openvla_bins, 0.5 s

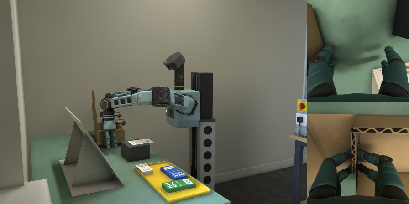R -325 193 1868, -18 98 7, 29 12 -95, 0, tips 18 -11 129, 19 3 125, -19 5 124, -19 -8 125. L -232 232 1492, 4 100 1, 28 0 -96, 112, tips 19 66 131, 19 -64 132, -19 -64 132, -19 66 131. Base. Camera 456, -1 -99 -13

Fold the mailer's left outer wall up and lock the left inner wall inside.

128 128 128 128 128 128 0 128 128 128 128 128 128 128 128 128 128 128 128 119 88 150 131 128 128 255 128 128 128 128 125 127 128 126 127 128 128 128 128 128 128
